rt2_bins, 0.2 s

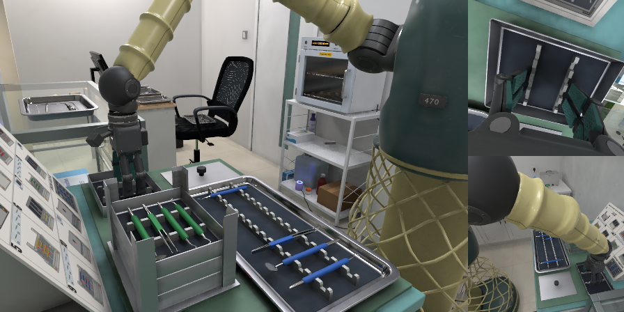R 800 -452 34, 0 0 -100, -21 -98 0, 78. Camera 1109 223 375, -66 -67 -35, -72 69 3

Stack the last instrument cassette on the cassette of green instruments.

0 128 128 125 128 128 128 78
